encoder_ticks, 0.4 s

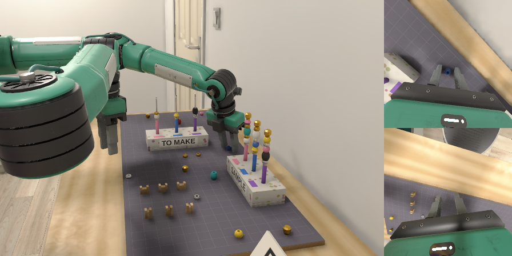R joints 95 37 -87 122 -84 93 59, 455 -111 129, 0 0 -100, -44 90 0, 32. L joints 92 4 -107 47 -93 76 -100, 806 63 28, 22 16 -96, 57 -82 -1, 32. Torso joints 550. Base. Camera 497 -869 450, 19 92 -35, 98 -20 0
3128,2472,1058,3438,1095,3105,2722,32,3093,2092,833,2583,988,2914,910,32,550,0,0,2048

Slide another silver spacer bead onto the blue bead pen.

3127,2472,1058,3438,1095,3105,2722,32,3093,2092,833,2584,986,2912,911,10,550,0,0,2048
